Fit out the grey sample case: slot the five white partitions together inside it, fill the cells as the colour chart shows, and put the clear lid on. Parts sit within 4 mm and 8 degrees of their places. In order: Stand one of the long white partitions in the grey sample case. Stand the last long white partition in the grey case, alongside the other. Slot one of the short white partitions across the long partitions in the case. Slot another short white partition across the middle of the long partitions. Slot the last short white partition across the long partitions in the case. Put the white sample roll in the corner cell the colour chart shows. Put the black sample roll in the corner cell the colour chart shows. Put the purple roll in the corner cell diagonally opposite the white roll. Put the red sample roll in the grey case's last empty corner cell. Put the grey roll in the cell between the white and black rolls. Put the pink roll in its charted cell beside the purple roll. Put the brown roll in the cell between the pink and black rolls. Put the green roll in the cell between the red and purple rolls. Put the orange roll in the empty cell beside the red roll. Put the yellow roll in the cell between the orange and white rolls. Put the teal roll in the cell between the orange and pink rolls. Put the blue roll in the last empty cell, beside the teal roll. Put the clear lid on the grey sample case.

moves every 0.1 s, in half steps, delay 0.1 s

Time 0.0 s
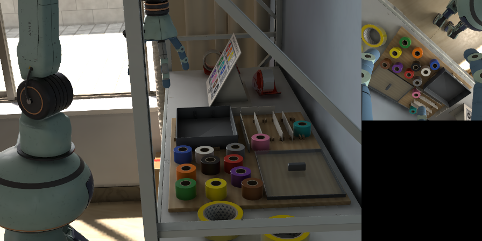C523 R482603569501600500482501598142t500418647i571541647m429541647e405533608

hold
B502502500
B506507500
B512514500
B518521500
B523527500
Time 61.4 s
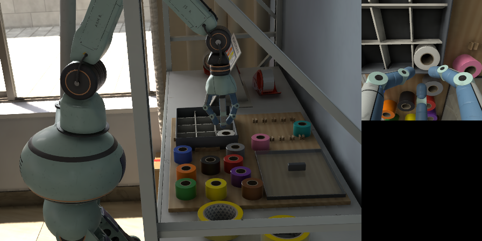C523 R523661619502600492587494451027t500479646i519510647m481510647e458541638

R467500395506500501500
R467500395505502503500
R471500401504502502500
R474504416504500502500
R481506438
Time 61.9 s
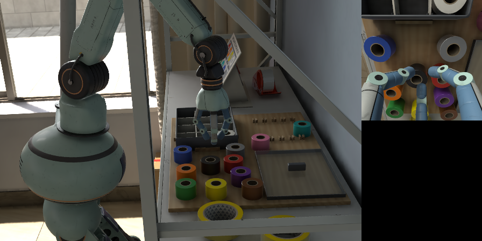C523 R515660591501600499586498450027t500479646i519510647m481510647e458542627

R491504466500500500500
hold
R500500500
hold
R501502503
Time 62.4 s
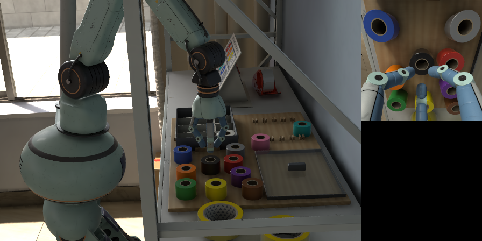C523 R512661582501600500587499450027t500479646i519510647m481510647e459544623

R501512516
R500526530
R499534531
R501536523
R500538513
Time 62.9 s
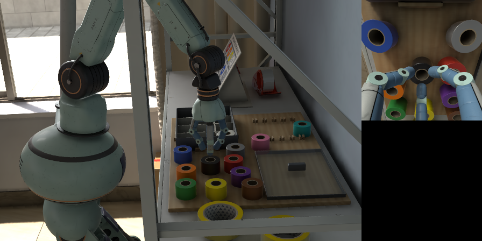C523 R512666587501600499587499450027t500479646i519510647m481510647e460544624

R500534504
R500520500
hold
hold
Rt500504500i496498500m505498500
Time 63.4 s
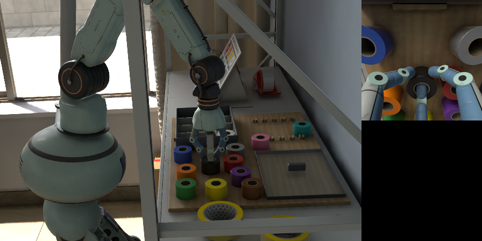C523 R513673589501600500587499450026t500479646i519510647m482510647e464546623

hold
Rt500504500i495498500m505497500
Rt500504501i495497500m505497500
Rt500504501i495497500m501499500
Rt500501499i497498498m503498498
